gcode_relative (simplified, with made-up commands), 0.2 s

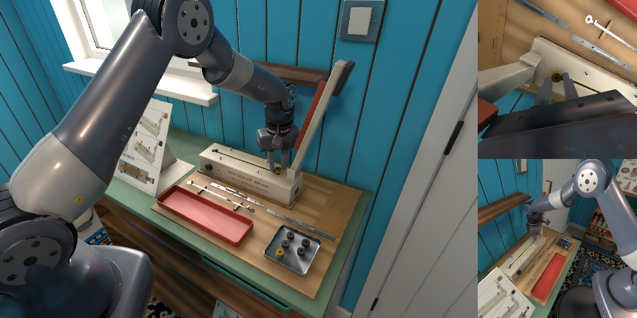R 471 -391 104, 0 0 -100, -16 99 0, 24. Base. Camera -168 -311 600, 81 4 -59, 1 -100 -6

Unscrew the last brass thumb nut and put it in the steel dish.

G91 G1 X-0.1 Y0.0 Z0.3 A0.1 B0.1 C-0.1 S24.1
